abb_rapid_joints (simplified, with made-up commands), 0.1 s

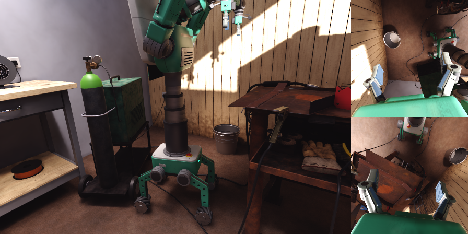R joints 151 8 69 97 -30 -81 72, 329 6 1173, 0 0 -100, 0 100 0, 116. L joints 152 -11 -59 96 30 -79 -61, 384 533 1160, 0 0 -100, 0 -100 0, 116. Torso joints 253. Base. Camera 419 -1256 1068, -30 91 -30, 95 29 -6
T_ROB_R: MoveAbsJ [151.4,8.3,69.4,97.4,-30.0,-80.6,71.8], v10, fine, tool0;
T_ROB_R: g_MoveTo 116.0;
T_ROB_L: MoveAbsJ [152.3,-11.1,-58.9,96.4,29.7,-79.0,-60.7], v10, fine, tool0;
T_ROB_L: g_MoveTo 116.0;
Set_torso [253.2];
Set_base [0.0,0.0,0.0];

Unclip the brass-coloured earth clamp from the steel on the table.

T_ROB_R: MoveAbsJ [151.4,8.3,69.4,97.4,-30.0,-80.7,71.8], v300, fine, tool0;
T_ROB_L: MoveAbsJ [152.4,-11.1,-58.9,96.5,29.7,-78.9,-60.8], v500, fine, tool0;
Set_base [20.4,-0.5,-6.9];
